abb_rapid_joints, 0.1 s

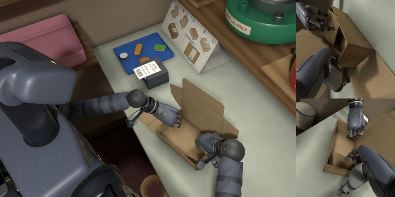R joints 23 35 -34 102 68 -72 -43, 465 -126 63, 1 3 -100, 24 97 4, 60, tips 3 -10 122, 15 86 125, 6 43 70, -10 41 63, -21 39 57. L joints 12 25 -35 105 37 -50 -61, 508 74 30, 58 5 -81, -9 100 -1, 0, tips 16 -37 107, 19 -49 108, 7 -45 62, -10 -43 56, -22 -41 51. Torso joints 755. Base. Camera 42 -448 1064, 35 52 -78, 76 -65 -10
T_ROB_R: MoveAbsJ [23.5,34.8,-33.9,101.9,68.0,-71.7,-42.7], vmax, fine, tool0;
T_ROB_R: g_MoveTo 59.8;
T_ROB_R: Set_thumb [3.2,-9.9,121.9];
T_ROB_R: Set_index [14.8,86.5,125.2];
T_ROB_R: Set_middle [6.1,43.3,70.2];
T_ROB_R: Set_ring [-9.9,41.0,62.9];
T_ROB_R: Set_little [-21.0,39.2,57.2];
T_ROB_L: MoveAbsJ [12.5,25.1,-35.3,104.7,37.0,-50.2,-60.8], vmax, fine, tool0;
T_ROB_L: g_MoveTo 0.0;
T_ROB_L: Set_thumb [15.8,-36.8,106.5];
T_ROB_L: Set_index [19.4,-49.4,108.1];
T_ROB_L: Set_middle [6.6,-45.3,62.3];
T_ROB_L: Set_ring [-10.3,-43.3,56.1];
T_ROB_L: Set_little [-22.4,-41.4,50.7];
Set_torso [755.3];
Set_base [0.0,0.0,0.0];

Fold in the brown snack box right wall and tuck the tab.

T_ROB_R: MoveAbsJ [20.0,35.2,-32.7,106.6,61.0,-68.7,-31.9], vmax, fine, tool0;
T_ROB_R: g_MoveTo 61.0;
T_ROB_R: Set_thumb [3.1,-10.4,122.6];
T_ROB_R: Set_index [17.3,90.1,124.2];
T_ROB_R: Set_ring [-10.0,41.2,62.6];
T_ROB_R: Set_little [-21.4,39.2,57.8];
T_ROB_L: MoveAbsJ [12.5,24.9,-35.7,102.9,37.4,-49.5,-61.6], vmax, fine, tool0;
T_ROB_L: Set_thumb [18.5,-55.6,94.9];
T_ROB_L: Set_index [23.3,-33.2,95.0];
T_ROB_L: Set_middle [6.6,-44.6,63.5];
T_ROB_L: Set_ring [-10.4,-43.5,56.2];
T_ROB_L: Set_little [-21.9,-41.4,51.2];
